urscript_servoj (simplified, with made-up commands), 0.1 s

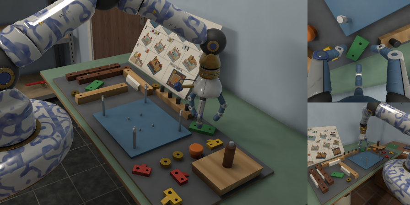R joints -16 62 -50 77 49 63 -76, 609 -123 53, 0 -1 -100, 82 57 0, 65, tips 0 -41 147, 35 20 146, -35 20 146. Torso joints 579. Base. Camera 1 -744 609, 48 71 -51, 84 -54 3
servoj([-0.2728, 1.0845, -0.8811, 1.3448, 0.8604, 1.1054, -1.3281])
rq_move(139)
set_thumb([0.000, -0.041, 0.147])
set_index([0.035, 0.020, 0.146])
set_middle([-0.035, 0.020, 0.146])
set_torso([0.579])
set_base([0.000, 0.000, 0.0000])

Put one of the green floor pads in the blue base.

servoj([-0.2677, 1.1114, -0.8676, 1.3285, 0.8621, 1.0891, -1.3255])
rq_move(138)
